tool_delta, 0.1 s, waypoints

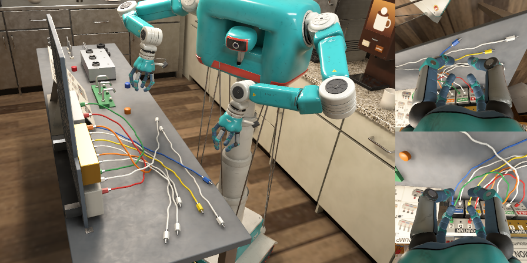R -197 638 1365, -21 97 -11, -29 -17 -94, 38, tips 0 -25 123, 26 0 123, 0 26 123, -26 0 123. L 131 695 1052, -23 97 -3, 77 17 -62, 37, tips 0 25 123, 26 0 123, 0 -25 123, -26 0 123. Base. Camera 881, 3 52 85, 100 -6 0

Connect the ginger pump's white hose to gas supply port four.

R500498498500500500501t500500500i500500500m500500500r500500500 L502500500500500500501t500501500i500500500m500499500r500500500 B499501493
